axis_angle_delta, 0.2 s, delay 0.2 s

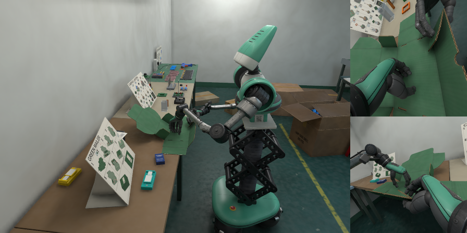R 410 -89 47, 5 89 -46, 93 12 34, 16, tips 15 30 123, 21 60 125, 4 62 125, -13 59 122, -27 61 109. L 508 33 22, -1 20 -98, -49 85 18, 36, tips 15 -21 124, 21 -71 125, 4 -73 125, -12 -73 121, -27 -75 109. Base. Camera 319 1517 824, 13 -90 -41, -99 -14 0

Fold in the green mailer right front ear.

right position: 0.4 0.2 0.1; rotation: -0.03 1.00 -0.01 4.3; gripper: 0.0; thumb: 0.1 1.1 -0.3; index: -0.1 -0.8 -0.2; middle: 0.0 -0.4 -0.1; ring: 0.0 -0.3 -0.1; little: 0.0 -0.3 0.0
left position: 0.0 0.1 -1.0; rotation: 0.83 0.50 0.24 1.0; gripper: 4.7; thumb: 0.0 0.0 0.0; index: 0.0 -2.4 0.0; middle: 0.0 0.0 0.0; ring: 0.0 0.0 0.0; little: 0.0 0.0 0.0
base: 0.0 0.0 0.0
